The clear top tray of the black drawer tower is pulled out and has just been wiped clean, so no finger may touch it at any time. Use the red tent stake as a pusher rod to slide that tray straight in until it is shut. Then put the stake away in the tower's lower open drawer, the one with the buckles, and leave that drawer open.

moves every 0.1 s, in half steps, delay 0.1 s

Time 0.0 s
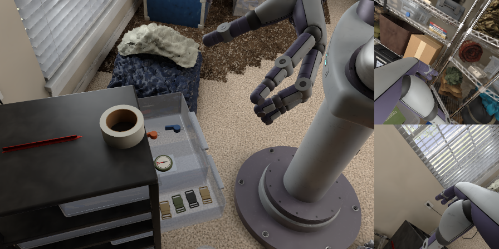C549 R511604458431535436435510575106t516488636i528615637m506616638r482616634 L519564326418544464460500592106t517512636i528385637m506384638r482384634

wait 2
Lr501510502
Lr504541499
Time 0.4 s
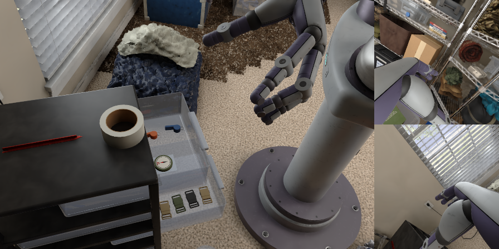C549 R511604458431535436435510575106t516488636i528615637m505616638r482616634 L519564326418544464460500592106t517512636i528385637m505384638r482384634

Lr506568479
Lr505566459
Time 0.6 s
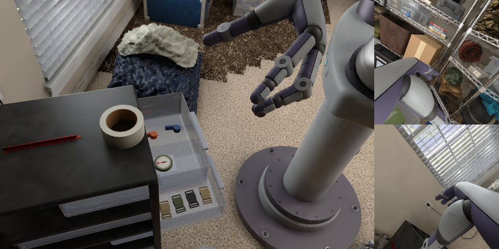C549 R511604458431535436435510575106t516488636i528615637m506616638r482616634 L519564326418544464460500592106t517512636i528385637m505384638r485413635

Lr503538464
Lr501514481
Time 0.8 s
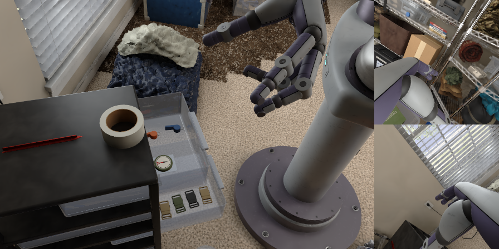C549 R511604458431535436435510575106t516488636i528615637m506616638r482616634 L519564326418544464460500592106t516512636i528385637m506384638r489464601

Lr500505490
Lr500503492
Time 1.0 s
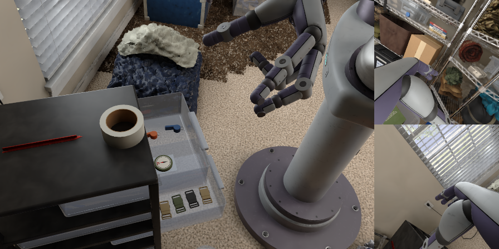C549 R511604458431535436435510575106t516488636i528615637m505616638r482616634 L519564326418544464460500592106t517512636i528385637m505384638r489467595

R499500503 L491510508501500497500t500494501i499506501m500506500
R499502507500502500500 L474524519499502494500t500489501i499511501m500512500r500501497
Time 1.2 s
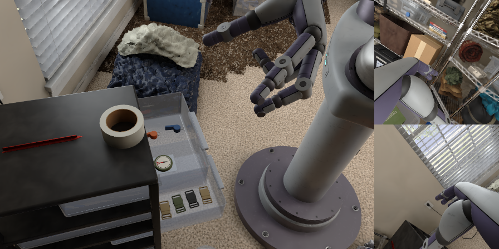C549 R511604458431535436435510575106t516488636i528615637m505616638r482616634 L519565327418545464460500592106t517511636i528387638m505386638r489469589

R500506516499504498500 L455540530500504491500t500488501i499512500m500512500
R502508524499506498500 L442552540500506488500t500488500i499510500m500512500
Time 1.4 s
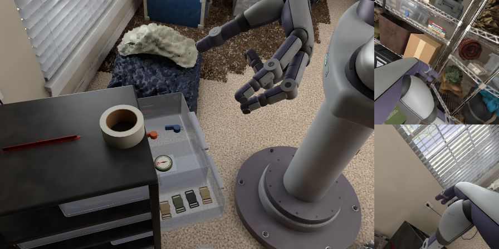C549 R511605460431535437436511576106t516488636i528615637m506616638r482616634 L514569330419547465461502592090t517502637i527396638m505395638r489469589

R503512535499506498500 L436560545499506487500t500489500i499510500m500512500
R503514542499508498500 L432562547498506485500t500489500i499511500m500512500
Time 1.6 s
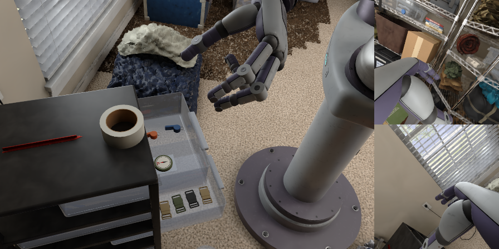C549 R512606463429535439438511578106t516488636i528615637m506616638r482616634 L507576335421551467463504593076t517495637i527402638m506403638r489469588

R504516548498510497500 L432562547500506484500t500488500i499510500m500512500
R506518552498512497500 L432560547501506486500t500490500i499510500m500512500
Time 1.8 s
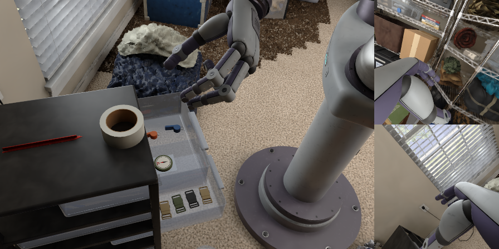C549 R512607468427535441441513580106t516488636i528615637m505616638r482616634 L500583340424556468466506594062t517488637i526409638m505410638r489469588

R508520555498512497500 L432560547501506486500t500490500i499511500m500511500
R511522556499512494500 L434560546501508486500t500492500i500505500m500505500
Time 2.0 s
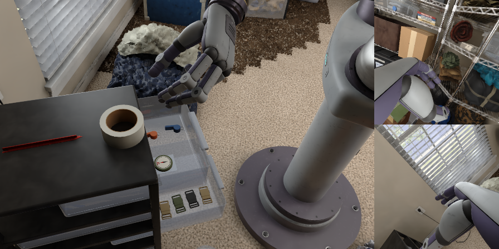C549 R513609473426536443444514582106t516488636i528615637m505616638r482616634 L495588344425559469467508594051t517483637i526414638m505416638r489469588

R512522558499514494500 L434562546501508486500t500498500i500505500m500503500
R514520557498514497500 L433560544498506485500t500497500
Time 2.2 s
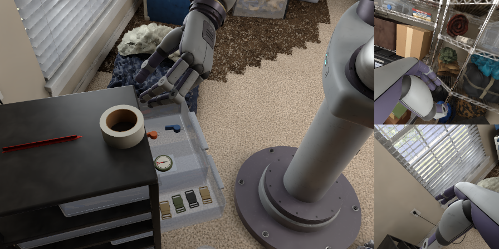C549 R514612481423537448450516585106t516488636i528615637m506616638r482616634 L486596350429564472471510595042t517478637i525418638m506420638r489469588

R515520556498512497500 L433560544498506485500t500497499i500504499m500503499r500500499
R517520555498512497500 L432562547501508486500t500490498i499506498m500506498r500501495
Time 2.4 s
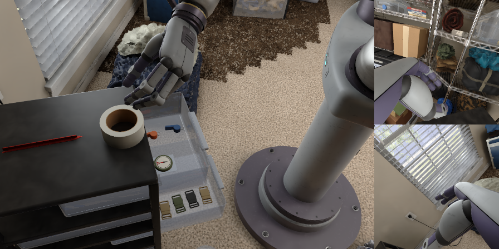C549 R515614486422538450453517587106t516488636i528615637m505616638r482616634 L480602354432567472472512595040t517477637i525420638m505421638r489469588

R516518548498512497500 L434560546501508486500t500499500i500501500m500499500r500500501
R516518544498510497500 L432560547499506487500i500498501m500498501r500500502
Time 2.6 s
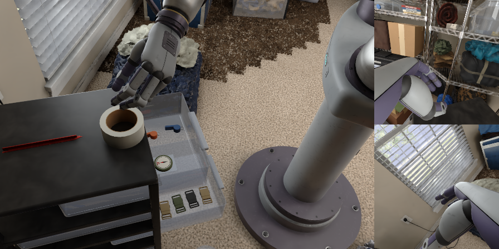C549 R517616493420538454458518589106t516488636i528615637m505616638r482616634 L472610361436572474476513596031t517472636i525424637m505424637r489470586

R514516541498508497500 L430564544501506486500i500497501
R511514533500508496500 L432564538501508486500
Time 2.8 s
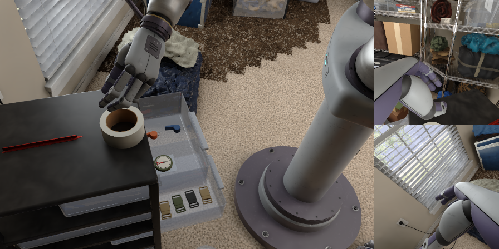C549 R519618498419539456461520590106t516488636i528615637m505616638r482616634 L464617366439575475479515597037t517475637i525421638m505422638r489470588

R509510525501506497500 L433564528500508484500t500501500
R507506517500504500500 L436568520500508484500
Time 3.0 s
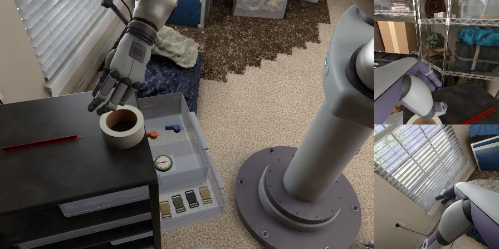C549 R520619500418540458463520591106t516488636i528615637m505616638r482616634 L457625369444579477482516597038t517475637i525421638m505421638r489470588

R504502507 L439566507500508484500
R501502502 L442566498500508484500
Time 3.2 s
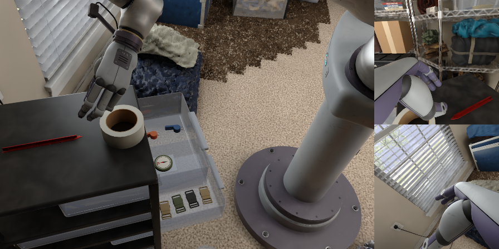C549 R521620501418540459464520591106t516488636i528615637m505616638r482616634 L451632371448583478486517598038t516475637i525421638m506421638r489470588

L446562489501506486500
L451558486499506487500
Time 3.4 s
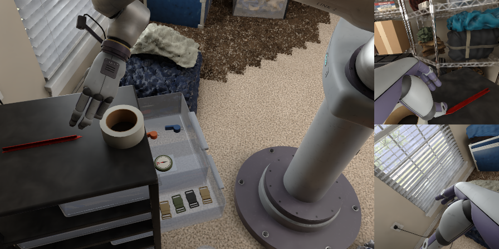C549 R521620502418540459464520591106t516488636i528615637m506616638r482616634 L445639370453586479489518598038t516476637i525421638m505421638r489470588

L460548486500506488500
L469536490500506491500
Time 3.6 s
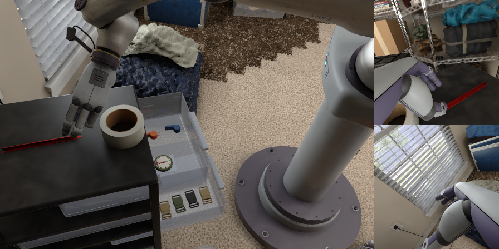C549 R521620502418540459464520591106t516488636i528615637m505616638r482616634 L441645369457588480492519598038t516476637i525421638m506421638r489470588

L482522492500504496500
L492510498
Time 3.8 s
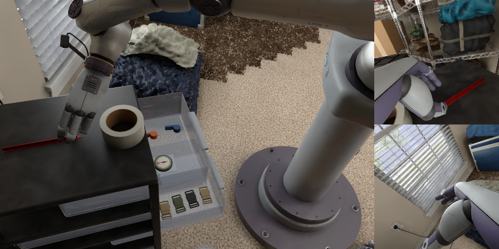C549 R521620501418540459464520591106t516488636i528615637m505616638r482616634 L438648368459589480494519598038t516476637i525421638m506421638r489470588

hold
L500500500
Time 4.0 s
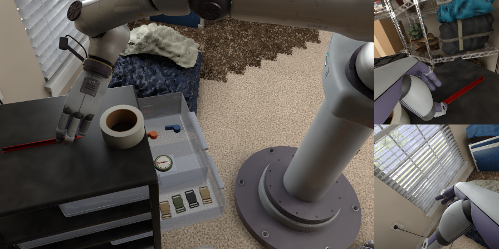C549 R521620501418540459464520591106t516488636i528615637m505616638r482616634 L438648368458589481494519598038t516476637i525421638m506421638r489470588

Li500502500m500501500
L501500502t500498500r500500499
L498504505t501492499i500505499m500504499r500500497
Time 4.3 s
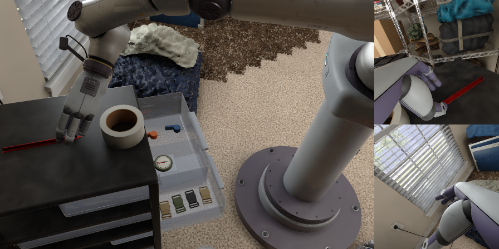C549 R521620501418540459464520591106t516488636i528615637m505616638r482616634 L438648368458589481494519598037t516475637i525422638m505422638r489470588

L498506505t500497500i500502500m500502500r500500499
L498508505t500501500i500499500r500500501
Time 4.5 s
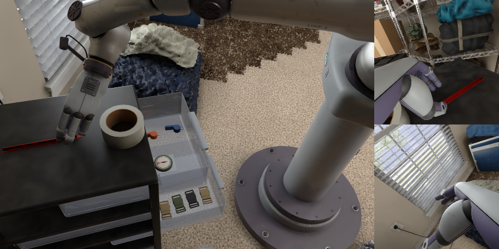C549 R521620501418540459464520591106t516488636i528615637m505616638r482616634 L438648369458589481494519598030t517471636i525425638m506424637r489470587

L498508505i500498500m500499500
L498512505i500499500
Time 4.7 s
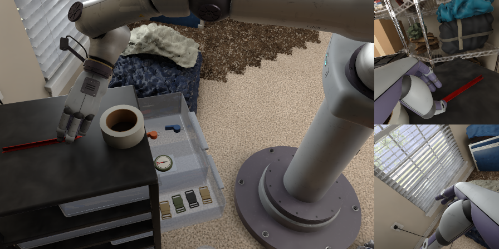C549 R521620501418540459464520591106t516488636i528615637m506616638r482616634 L438649369458589481494519598032t517473637i525424638m506424638r489470588

L497512504
L498512501
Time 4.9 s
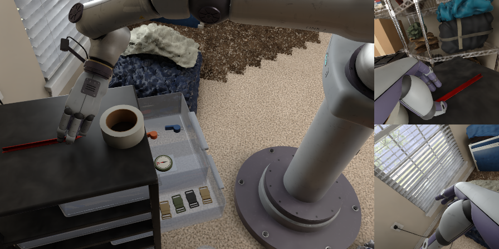C549 R521620501418540459464520591106t516488636i528615637m506616638r482616634 L438650370458589481494519598034t517474637i525423638m506424638r489470588

L500510500
L500510500
